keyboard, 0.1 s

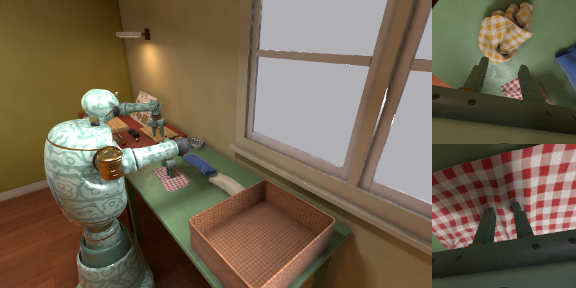R -294 806 1246, 0 100 0, 56 0 -83, 28. L -409 643 1512, 0 100 1, 98 0 -22, 49. Base. Camera 819, 0 43 90, 100 0 0

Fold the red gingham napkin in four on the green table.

R> z8
